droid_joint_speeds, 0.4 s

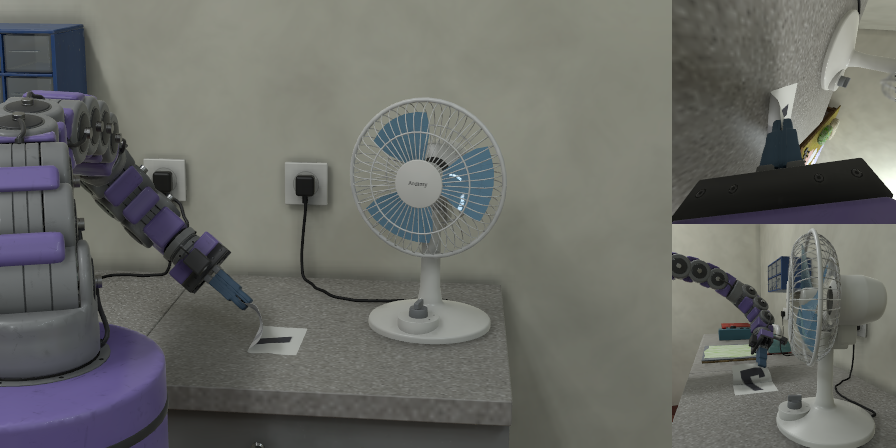R joints -39 27 8 10 -52 28 -170, 649 70 56, 7 -79 -61, 48 -50 72, 2. Torso joints 145. Base. Camera -923 -821 638, 88 40 -24, 42 -91 0

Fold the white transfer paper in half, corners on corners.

[0.10, 0.04, -0.06, -0.10, 0.36, 0.07, 0.23, 1.00, -0.002, 0.000, 0.000, 0.000]
